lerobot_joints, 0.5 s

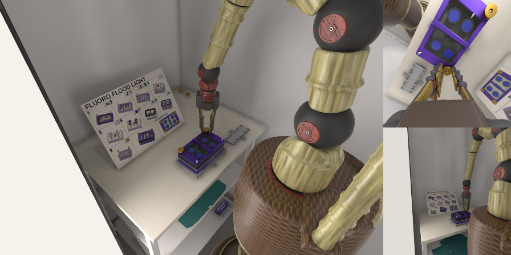R joints 32 10 43 106 -1 22 -138, 400 -232 98, -1 0 -100, 96 29 -1, 24. Torso joints 348. Base. Camera 166 514 775, 29 -70 -66, -93 -38 0
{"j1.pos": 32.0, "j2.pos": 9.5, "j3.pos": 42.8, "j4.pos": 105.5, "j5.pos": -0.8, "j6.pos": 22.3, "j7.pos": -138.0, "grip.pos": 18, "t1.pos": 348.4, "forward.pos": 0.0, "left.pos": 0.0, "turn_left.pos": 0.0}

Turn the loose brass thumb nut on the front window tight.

{"j1.pos": 31.8, "j2.pos": 9.5, "j3.pos": 42.7, "j4.pos": 105.6, "j5.pos": -0.8, "j6.pos": 22.3, "j7.pos": -139.0, "grip.pos": 10, "t1.pos": 348.5, "forward.pos": 0.0, "left.pos": 0.0, "turn_left.pos": 0.0}
